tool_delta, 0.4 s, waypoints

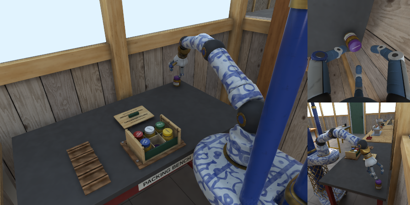R 137 543 1293, -12 87 47, -21 -49 85, 67, tips 0 -42 146, 36 21 146, -36 21 147. Base. Camera 660, -2 52 86, 100 5 0

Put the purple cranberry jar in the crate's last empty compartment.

R501470570499500500501t500500500i500500500m499500500 B500500500
